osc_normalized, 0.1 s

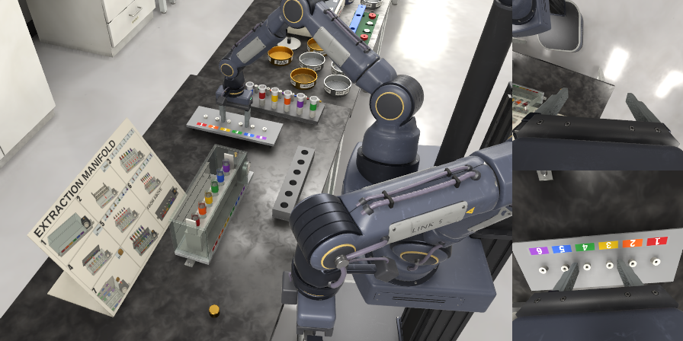R 501 -463 51, 0 0 -100, 97 -24 0, 72. L 281 449 432, 0 0 -100, 0 100 0, 110. Base. Camera 334 807 1115, 5 -70 -71, -100 -8 0

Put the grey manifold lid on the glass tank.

[-0.002, -0.002, -0.001, 0.001, 0.004, -0.004, 0.42, 0.000, 0.000, 0.000, 0.000, 0.000, 0.000, -1.00, 0.000, 0.000, 0.000]
